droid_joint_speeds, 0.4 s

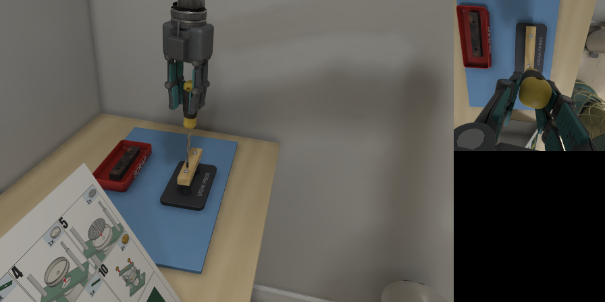R joints 157 36 23 97 -42 -76 107, 717 -348 1064, 0 0 -100, -99 -10 0, 31. Torso joints 454. Base. Camera 346 209 1360, 38 -76 -53, -88 -48 7

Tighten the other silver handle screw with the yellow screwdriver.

[-0.17, 0.28, 0.41, 0.01, -0.31, -0.24, -1.91, 0.81, -0.002, 0.000, 0.000, 0.000]
